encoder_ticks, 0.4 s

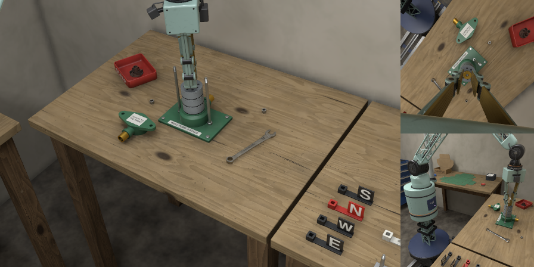R joints -1 41 93 0 46 57, 860 10 156, 0 0 -100, 83 56 0, 25. Torso joints 145. Camera -50 -753 997, 58 48 -66, 58 -81 -8
2041,2512,3104,2049,2577,2691,25,145

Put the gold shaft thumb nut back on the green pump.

2041,2513,3104,2049,2575,3131,15,145
